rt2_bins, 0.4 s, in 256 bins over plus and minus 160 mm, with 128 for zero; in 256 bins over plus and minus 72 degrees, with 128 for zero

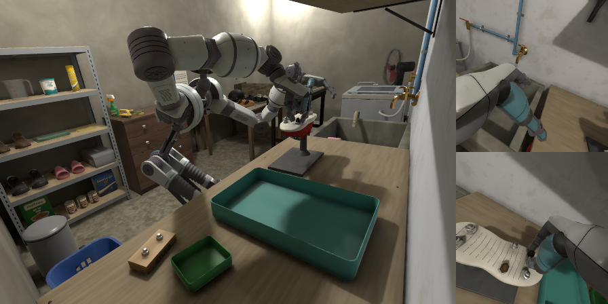R 662 -298 225, 1 2 -100, 90 -45 0, 7, tips 21 40 152, 23 78 154, 9 56 78. L 796 209 222, 19 -71 -68, -97 -23 -3, 119, tips 21 13 152, 30 -130 154, 6 -130 154. Camera 648 -1241 467, -27 89 -37, 96 25 -8

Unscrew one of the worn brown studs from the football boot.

0 127 128 127 129 129 46 242 128 128 128 128 127 127 128 128 128 128 128 128 128 128 128 0 128 128 128 128 128 128 128 128 128
